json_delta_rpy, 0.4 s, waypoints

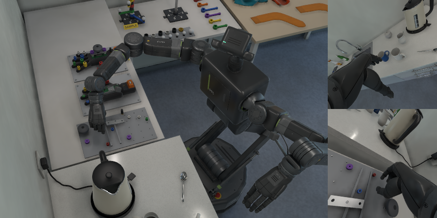R 605 -193 928, 2 4 -100, 45 89 5, 14, tips 15 27 124, 16 67 125, 7 43 74, -10 40 66, -22 39 59. L 353 504 1199, 0 0 -100, -100 0 0, 96, tips 15 12 123, 21 -106 124, 4 -106 125, -13 -107 122, -28 -104 102. Base. Camera 914 705 2250, -37 -50 -78, -83 55 4

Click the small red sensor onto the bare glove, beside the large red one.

{"right": {"position": {"x": 8.2, "y": 51.1, "z": -34.6}, "rotation": {"roll": 0.1, "pitch": 0.1, "yaw": 6.4}, "thumb": {"thumb_x": 0.2, "thumb_y": -0.2, "thumb_z": 0.0}, "index": {"index_x": -0.1, "index_y": -0.5, "index_z": 0.5}, "middle": {"middle_x": -0.1, "middle_y": -0.1, "middle_z": -0.3}, "ring": {"ring_x": 0.0, "ring_y": 0.0, "ring_z": -0.3}, "little": {"little_x": 0.2, "little_y": 0.1, "little_z": 0.0}}, "left": {"position": {"x": 0.3, "y": 0.1, "z": 0.0}}, "base": {"forward": -0.1, "left": 0.0, "turn_left": 0.0}}
